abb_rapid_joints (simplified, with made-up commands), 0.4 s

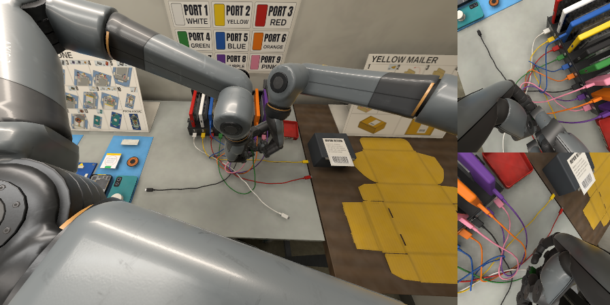R joints 88 41 -91 88 -66 82 -49, 423 44 127, -44 59 -68, 2 -75 -66, 8, tips 18 29 108, 25 64 110, 6 44 75, -13 40 66. L joints 98 65 -100 126 -94 59 20, 415 45 132, 42 -60 -68, 27 -63 73, 1, tips 16 -38 123, 24 -55 126, 6 -54 124, -13 -42 57. Torso joints 635. Base. Head 18 58. Camera 116 22 576, 51 17 -84, 31 -95 0
T_ROB_R: MoveAbsJ [87.5,41.0,-90.6,88.2,-66.2,81.6,-48.9], v10, fine, tool0;
T_ROB_R: g_MoveTo 8.1;
T_ROB_R: Set_thumb [17.6,29.2,107.5];
T_ROB_R: Set_index [25.5,64.0,109.5];
T_ROB_R: Set_middle [5.6,43.6,75.0];
T_ROB_R: Set_ring [-13.1,39.9,66.3];
T_ROB_L: MoveAbsJ [97.7,65.2,-100.3,126.1,-94.4,58.8,19.9], v10, fine, tool0;
T_ROB_L: g_MoveTo 0.7;
T_ROB_L: Set_thumb [16.1,-37.6,123.5];
T_ROB_L: Set_index [24.2,-55.2,125.8];
T_ROB_L: Set_middle [5.6,-54.3,123.9];
T_ROB_L: Set_ring [-13.5,-42.2,56.9];
Set_torso [635.4];
Set_base [0.0,0.0,0.0];
Set_head [18.2,57.6];

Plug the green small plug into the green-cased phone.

T_ROB_R: MoveAbsJ [87.7,42.0,-90.2,87.7,-65.8,82.6,-50.2], v30, fine, tool0;
T_ROB_R: g_MoveTo 7.9;
T_ROB_R: Set_thumb [17.9,29.7,107.1];
T_ROB_R: Set_index [25.8,64.1,109.5];
T_ROB_R: Set_middle [5.6,43.8,75.7];
T_ROB_R: Set_ring [-13.3,40.0,65.6];
T_ROB_L: MoveAbsJ [97.8,65.2,-100.2,126.0,-94.4,58.8,19.9], v10, fine, tool0;
T_ROB_L: g_MoveTo 0.0;
T_ROB_L: Set_thumb [19.0,-60.6,114.5];
T_ROB_L: Set_index [23.2,-40.1,119.8];
T_ROB_L: Set_middle [5.6,-44.3,119.1];
T_ROB_L: Set_ring [-13.3,-41.5,57.5];
Set_head [18.3,57.6];
